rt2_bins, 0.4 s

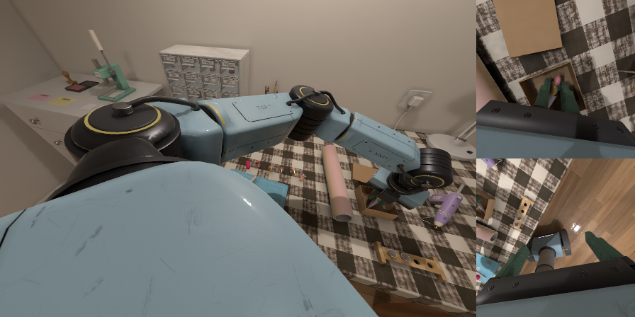R 445 -198 233, 0 0 -100, 0 -100 0, 110. L 584 81 26, 25 6 -97, 19 -98 -1, 20. Camera 59 70 498, 33 60 -73, 88 -48 0

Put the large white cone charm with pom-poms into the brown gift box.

0 128 128 128 128 128 128 0 128 128 121 128 128 128 212
